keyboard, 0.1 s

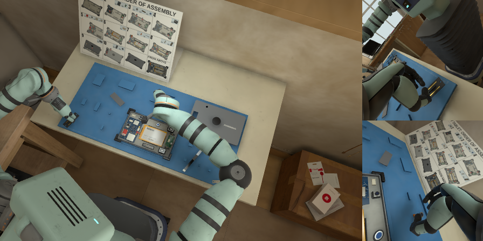R -50 929 428, 4 100 3, -23 -2 97, 18, tips 14 18 91, 14 61 92, 5 37 62. L -404 967 385, 0 100 0, -80 0 61, 0, tips 15 -31 91, 16 -48 92, 5 -37 62. Base. Camera 996, 3 93 36, 100 -3 0

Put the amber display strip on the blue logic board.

R> d5 w2 i1 e7 l2 x6 index -1 -2 0
